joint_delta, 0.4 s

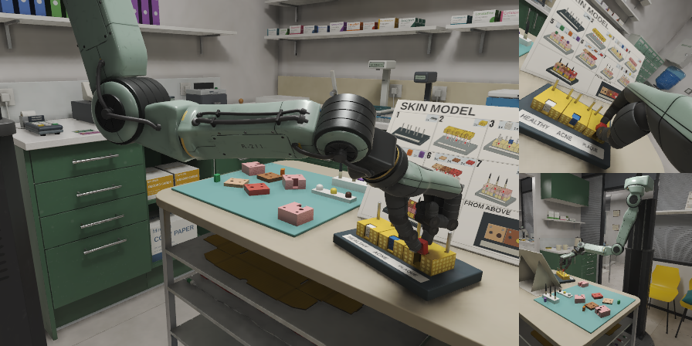R joints 72 10 86 40 -62 -54, 390 -482 75, 23 -8 -97, 87 -43 24, 0, tips 20 44 148, 22 70 150, 8 54 76, -14 52 67. Torso joints 813. Base. Camera -218 -681 347, 71 65 -27, 67 -74 1

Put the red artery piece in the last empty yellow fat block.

R465537485396449574500t502511496i502490497m500500500r500500500 B500500500
